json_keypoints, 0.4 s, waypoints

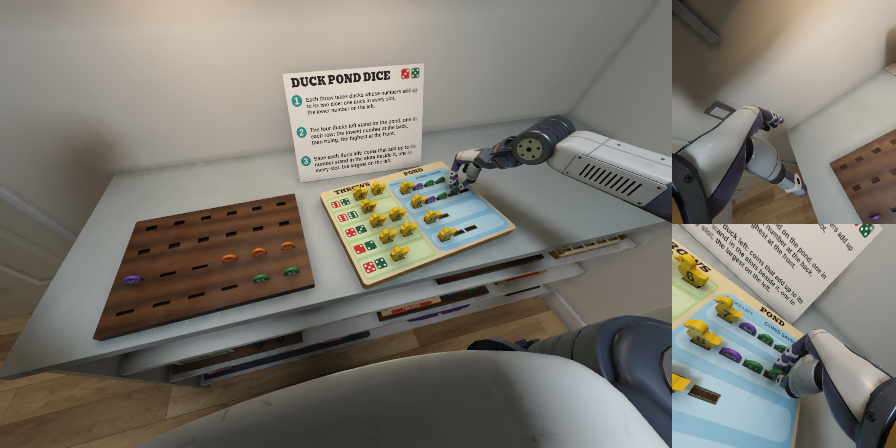R 506 -473 859, 1 0 -100, 100 6 1, 1, tips 15 37 124, 24 52 126, 7 54 125, -10 43 56, -22 42 51. L 607 380 1218, 0 0 -100, -100 0 0, 96, tips 15 12 123, 21 -106 124, 4 -106 125, -13 -107 122, -28 -104 102. Base. Head -15 51. Camera 123 -19 1286, 61 -16 -78, -25 -97 0
{"right": {"points": [505.3, -473.0, 979.3, 495.4, -473.6, 859.2, 516.6, -472.3, 859.4], "thumb": [14.7, 36.5, 124.0], "index": [24.5, 51.5, 125.6], "middle": [7.0, 54.1, 125.2], "ring": [-10.2, 43.0, 56.0], "little": [-21.9, 41.8, 51.1]}, "left": {"points": [606.8, 380.4, 1337.9, 548.8, 380.4, 1217.9, 664.8, 380.4, 1217.9], "thumb": [15.1, 12.0, 123.1], "index": [21.1, -105.7, 124.2], "middle": [4.0, -106.2, 125.3], "ring": [-12.5, -106.9, 121.5], "little": [-28.1, -104.4, 102.2]}, "base": [0.0, 0.0, 0.000], "head": [-0.255, 0.893]}

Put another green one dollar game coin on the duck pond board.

{"right": {"points": [505.6, -472.1, 968.2, 496.4, -472.5, 848.2, 516.3, -471.6, 848.3], "thumb": [17.0, 49.7, 119.9], "index": [22.0, 43.6, 121.8], "middle": [5.4, 47.7, 121.8], "ring": [-10.6, 42.5, 55.6], "little": [-21.5, 41.8, 51.0]}, "left": {"points": [606.8, 380.5, 1337.8, 548.8, 380.4, 1217.8, 664.8, 380.5, 1217.8]}, "base": [0.0, 0.2, 0.000]}
